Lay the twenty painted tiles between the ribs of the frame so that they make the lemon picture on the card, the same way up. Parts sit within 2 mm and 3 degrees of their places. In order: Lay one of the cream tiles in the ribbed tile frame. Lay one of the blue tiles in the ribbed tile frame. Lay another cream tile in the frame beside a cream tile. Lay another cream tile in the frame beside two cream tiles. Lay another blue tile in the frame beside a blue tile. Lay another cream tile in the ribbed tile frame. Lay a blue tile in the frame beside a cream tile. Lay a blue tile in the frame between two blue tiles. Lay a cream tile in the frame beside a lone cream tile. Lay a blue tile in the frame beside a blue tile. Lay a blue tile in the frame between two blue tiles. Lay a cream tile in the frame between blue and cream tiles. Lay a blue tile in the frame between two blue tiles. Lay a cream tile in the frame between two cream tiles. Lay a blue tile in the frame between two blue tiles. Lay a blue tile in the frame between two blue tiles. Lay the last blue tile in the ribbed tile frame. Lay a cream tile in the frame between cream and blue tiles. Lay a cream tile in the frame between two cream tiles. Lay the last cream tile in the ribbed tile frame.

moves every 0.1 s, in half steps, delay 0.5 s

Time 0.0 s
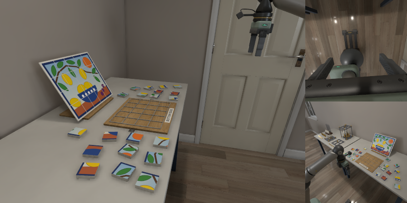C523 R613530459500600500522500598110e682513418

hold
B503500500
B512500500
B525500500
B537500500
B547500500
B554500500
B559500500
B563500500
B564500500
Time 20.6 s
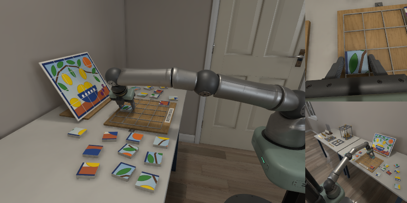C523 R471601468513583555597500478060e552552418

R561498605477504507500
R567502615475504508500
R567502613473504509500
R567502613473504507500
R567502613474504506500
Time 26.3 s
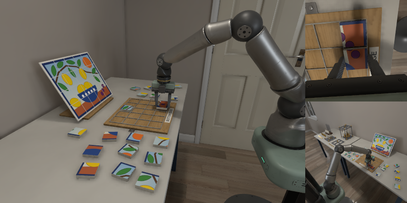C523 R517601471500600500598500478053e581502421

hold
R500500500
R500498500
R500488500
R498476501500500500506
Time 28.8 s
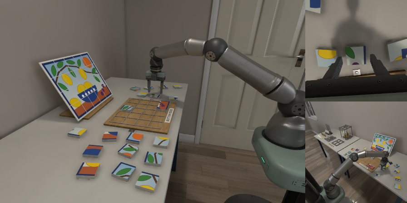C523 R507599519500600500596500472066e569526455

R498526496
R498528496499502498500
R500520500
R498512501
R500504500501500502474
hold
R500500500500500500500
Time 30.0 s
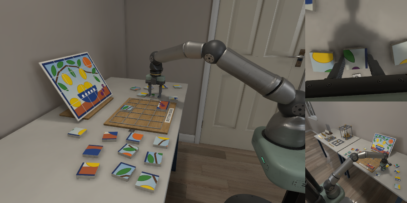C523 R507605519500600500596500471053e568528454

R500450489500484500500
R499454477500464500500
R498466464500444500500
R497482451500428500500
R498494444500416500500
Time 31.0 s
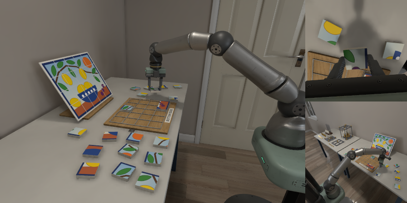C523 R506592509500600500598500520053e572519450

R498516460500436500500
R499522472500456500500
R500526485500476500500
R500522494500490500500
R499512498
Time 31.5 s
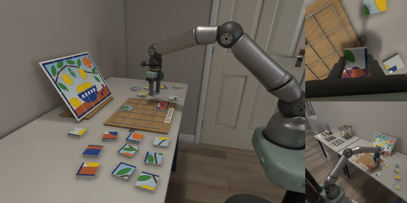C523 R506593493500600500550500587053e577510444

hold
hold
hold
R500506500
R500512500
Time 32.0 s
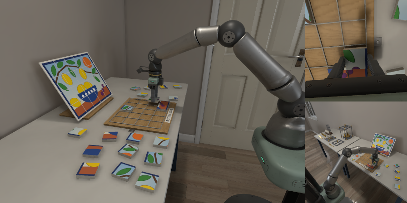C523 R506599488500600500522500597053e578509442

R500516500
R501514502500498500500
R500512500
R500508500
hold
R500502500500500500510
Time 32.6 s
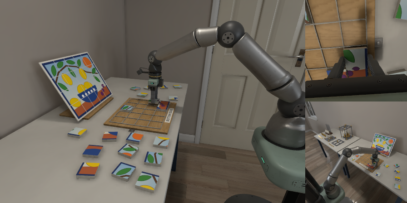C523 R506601488500600500522500597053e577510442

R500502500500500500507
R500500500
R500488500
R501476502500500500506
R506464508
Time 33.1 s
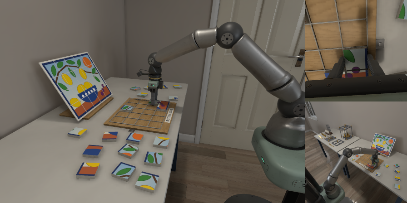C523 R506603488500600500522500598056e576511442

R511458521500498500500
R523460545500492500500
R536472570500488500500
R547486591500486500500
R552496604500484500500
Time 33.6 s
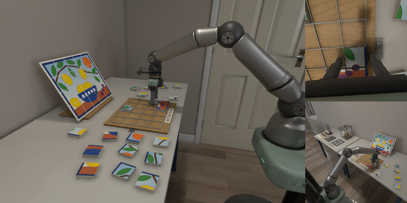C523 R506600488500600500522500598066e577510442

R556500609500482500500
R557500611500482500500
R557502611500482500500
R557502611500482500500
R557500611500484500500
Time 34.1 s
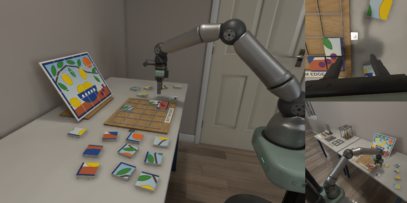C523 R515592506500600500512500599066e582508449

R557500611500484500500
R556502609500482500500
R555504607502482499500
R548512595502484499500
R539520579500488500500
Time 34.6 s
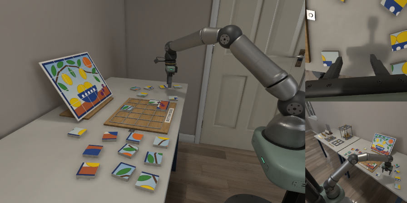C523 R530592536500600500495500600066e587513467

R527528554501492502500
R515530531
R505520511
R502514504
hold
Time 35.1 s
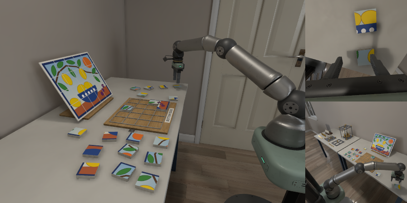C523 R545594564500600500479500598066e592528486

hold
hold
R500512500
R500526500
R500528500
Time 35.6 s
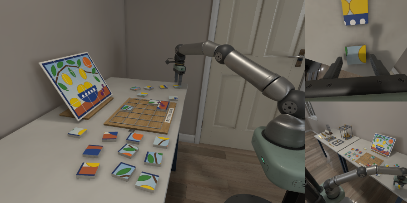C523 R548599570500600500477500597066e594535493

R500522500
R500512500
R498506501500498500474
hold
hold
hold
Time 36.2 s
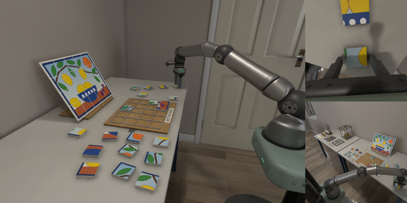C523 R548604570500600500477500597066e594536493

R502498499
R502488499
R499472498
R494456492500502500500
R487448479500504500500
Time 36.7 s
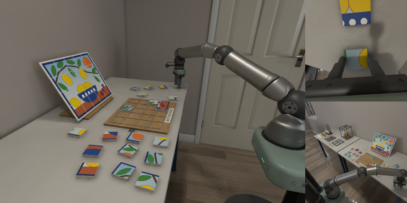C523 R548605570500600500476500597053e594537493

R473454455499506498500e484460461
R460466430499508498500e475446445
R446480408500510500500
R440494397500512500500
R435500391500514500500
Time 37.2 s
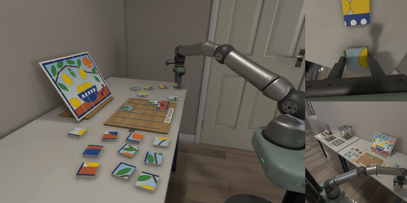C523 R548600570500600500477500597053e594535492

R434500389500514500500
R436498388500514500500
R434500389498514501500
R434498389498514501500
R434500389500512500500
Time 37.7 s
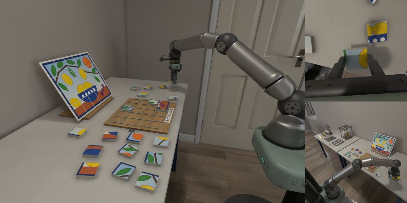C523 R536592549500600500485500599053e589520477

R434500389500512500500
R434500389499514498500
R434498389500514500500e471504441
R436500388498514501500e471508441
R437500390498514501500e473512446
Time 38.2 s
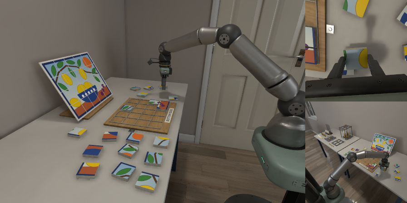C523 R518592519500600500499500600053e582512459

R436504394500512500500
R443508405500510500500
R454518420500510500500
R470524448
R483526470498504501500
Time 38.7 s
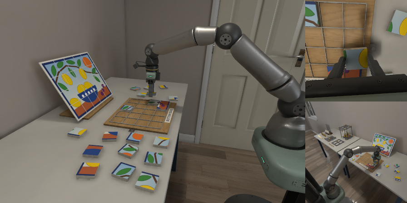C523 R500592488500600500512500599053e575512443

R493518488
R498510494500500500500
R500504500
hold
hold
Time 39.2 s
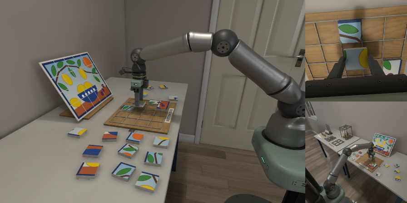C523 R486596464500600500521500598053e568518433

hold
R498506501
R498512501
R498514501
R500514500
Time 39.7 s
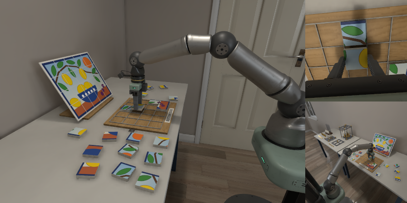C523 R485599463500600500522500598053e567519432

R500512500
R500508500
R500504500
R502502499500500500510
R502502499500500500507
R500500500
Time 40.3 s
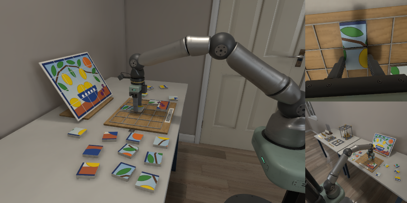C523 R485602463500600500522500598053e567520432

hold
R500498500
R500490500
R499478498500500500506
R496464491
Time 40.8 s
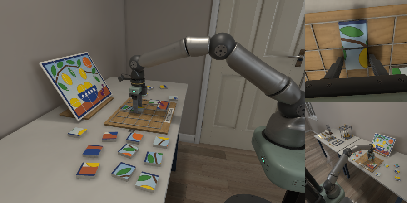C523 R485603463500600500522500598061e567520432

R492458480501496502500
R483462455500492504500
R473472431499488503500
R464486409500484504500
R459496396500482506500
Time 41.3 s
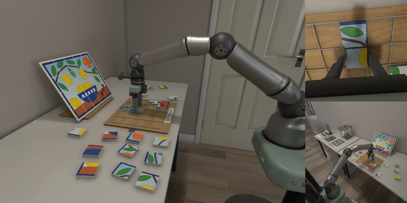C523 R485600463500600500522500598066e567520432

R458498390500482506500
R456502388500482504500
R458502388500480504500
R459504391500480506500
R462510403500484506500
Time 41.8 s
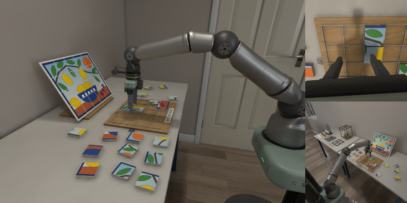C523 R479592448497600499513501599066e567518426

R469520420500488504500
R480528446500492504500
R488528470501494502500
R495520489
R498514496
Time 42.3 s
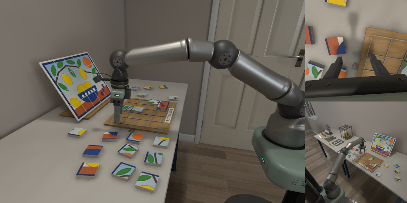C523 R467592418492600499495501600066e562527415

R500504500
hold
hold
hold
hold
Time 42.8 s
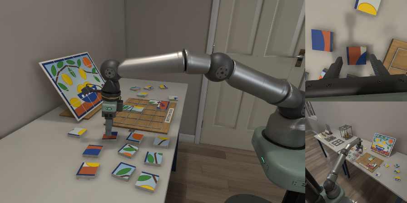C523 R462599405490600499487500599066e558535410

R501512502500506500500
R502524504500510500500
R501526502
R503522501
R500514500
R500504500500500500474
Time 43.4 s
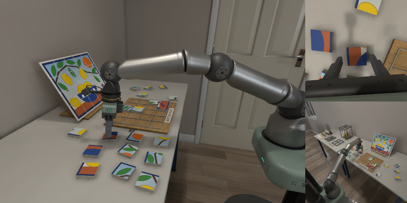C523 R462599405490599499488500599066e558536410

hold
R500500500
hold
R500498500
R500488500
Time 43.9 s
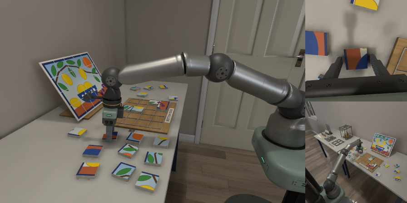C523 R463605405490599499492500600066e558536409

R501472502
R507456506501496502500
R516448513500488500500
R538454528500472500500
R556468546500456500500e550412520
R574480558500444500500
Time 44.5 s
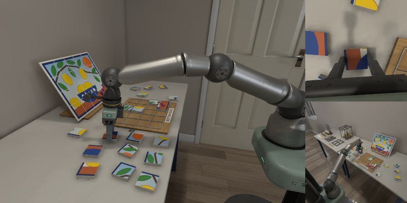C523 R463604405490600499492500600053e558536409

R584494567499436498500
R590498571499430498500
R593498572500430500500
R592500570500430500500
R589502569502432499500
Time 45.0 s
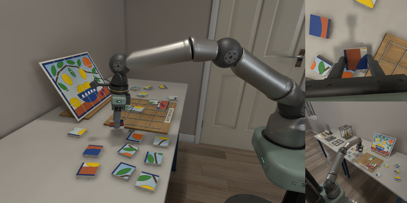C523 R470593411490599497472500596053e566521412

R577510561501438497500
R565516551499448498500
R543524536500466500500
R526526520500482500500
R509520507500492500500
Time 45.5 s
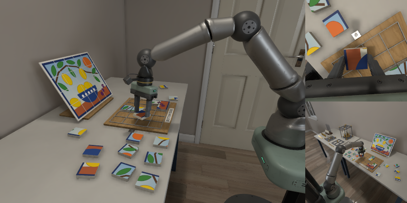C523 R495592430493599491420500560053e583501426

R502510504
R500504500
hold
hold
hold
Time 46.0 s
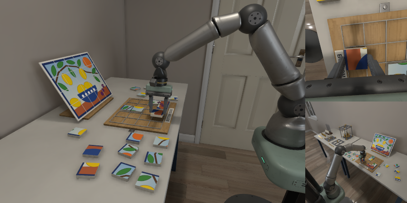C523 R510597442497599490403500523053e590496434

R500506500
R500512500
R500514500
R500514500
R500512500
R500508500
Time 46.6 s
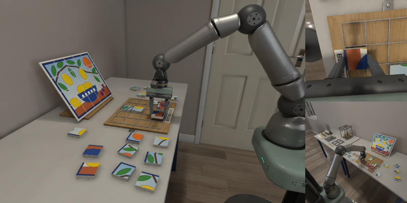C523 R510598442497599490403500522053e590496435

hold
R500502500500500500510
R500502500500500500507
hold
hold
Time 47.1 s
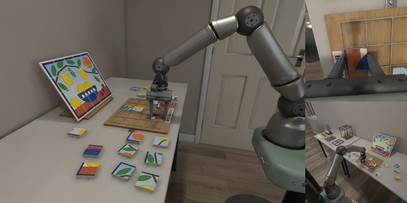C523 R510602442497599490403500522053e588498435

R500498500
R500488500
R499476498500500500506
R496464491
R491460478502502499500
R479464455504506498500
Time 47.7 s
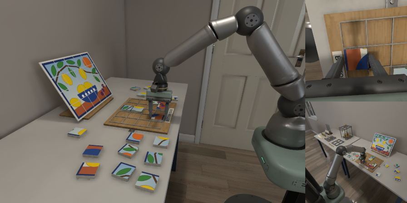C523 R510603442498599490403500522060e588498435

R466472430504508498500
R457486407504510498500
R452498394506512498500e464526444
R449504387506512498500e457534438
R450502384506512498500e458538440
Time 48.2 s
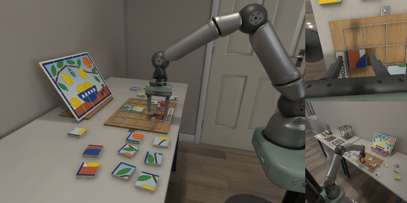C523 R509594439497600491403500524066e590496434

R449502389506514498500e456544440
R449506389504514498500e456552440
R455512402504510500500
R464520420504508500500
R476526447502506499500
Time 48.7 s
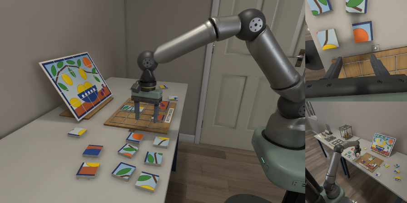C523 R496592412499600495406501533066e583501421

R486530471500504500500
R493522488
R498512496
R500504500
hold
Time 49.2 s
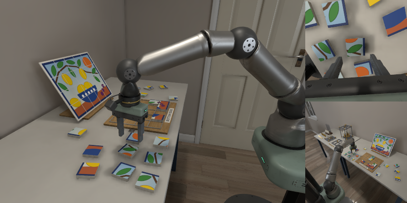C523 R485595386500600500410500543066e571515405

hold
R501514502
R502526504
R502528504500502500500
R500520500
R500514500
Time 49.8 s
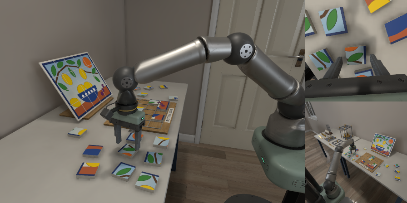C523 R483599383500600500410500544066e569519403

R500506500500500500474
hold
R500500500
hold
R500498500
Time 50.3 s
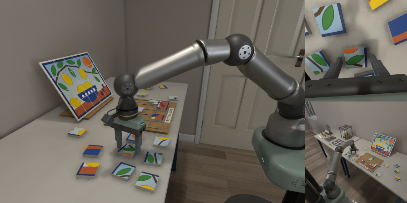C523 R483604384500600500411500545066e568520403

R500488500
R501472502
R502456510500502500500
R501448523500508500500
R502454551500518500500
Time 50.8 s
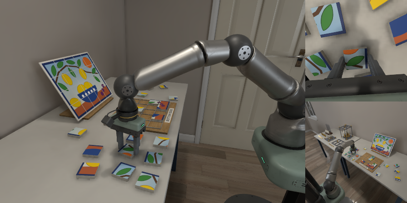C523 R483605384500600500411500545053e568520403

R507466579500528500500
R508482603500536500500
R508494618500542500500
R509500626499544498500
R510500628502544499500
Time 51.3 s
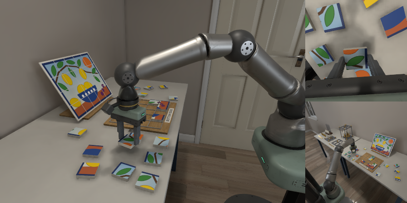C523 R484596387500600500413500549053e570517404

R509500626502544499500
R508500624500544500500
R509500626500546500500e499504539
R509500626500546500500e495508539
R509498626500544500500
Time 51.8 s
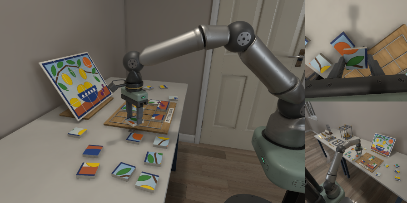C523 R486592418500600500437500577053e573511416

R509500626500544500500
R511502625502544499500
R510502622503542501500
R509510609501538502500
R507518590500532500500
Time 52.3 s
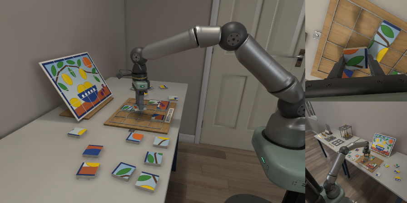C523 R489592453500600500475500597053e573511428

R504524561500522500500
R500524532500512500500
R501518513
R502512504
hold
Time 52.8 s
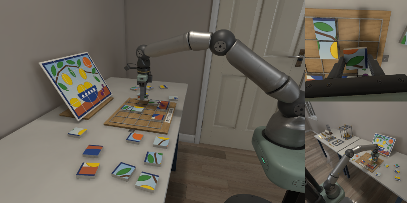C523 R491594485500600500514500599053e570518442

R499502498
hold
hold
R499506498
R499512498
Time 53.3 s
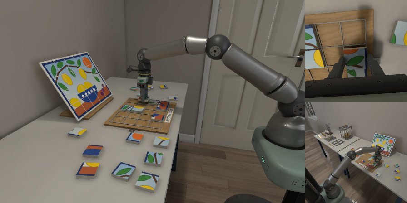C523 R492599492500600500522500598053e568523447

R500514500
R500514500
R500512500
R500508500
hold
R500502500500502500510
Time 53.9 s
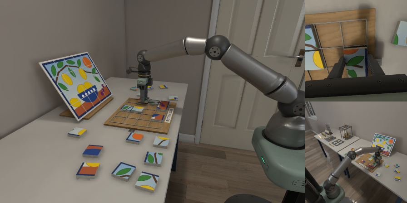C523 R491601491500600500522500598053e568523447

R500502500500502500507
R500502500500500500500
hold
R500496500
R500488500
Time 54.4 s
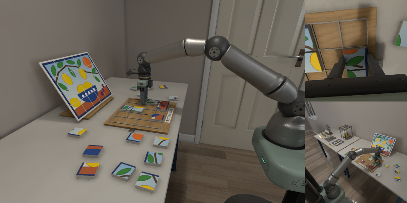C523 R492603491500600500522500598053e568524447

R499478503500500500506
R499466509501502502500
R498458520502504504500
R494462544503508507500
R489472567505512511500
R488488590506516515500
